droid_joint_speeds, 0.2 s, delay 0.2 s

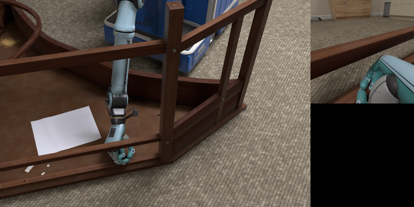R joints -17 103 28 23 -31 -24 66, 973 313 40, 3 56 -83, 100 -6 0, 0, tips 21 43 128, 22 65 130, 8 52 87, -12 48 78, -25 47 70. Camera 1666 824 1287, -60 -34 -72, -51 86 2

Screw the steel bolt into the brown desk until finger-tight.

[-0.20, -0.16, 0.56, -0.46, 1.68, 0.17, -0.94, 1.00, 0.005, 0.001, -0.001, 0.000, 0.000, 0.000, 0.000, 0.000, -0.014, 0.000, 0.000, -0.006, 0.003, 0.006, -0.014]
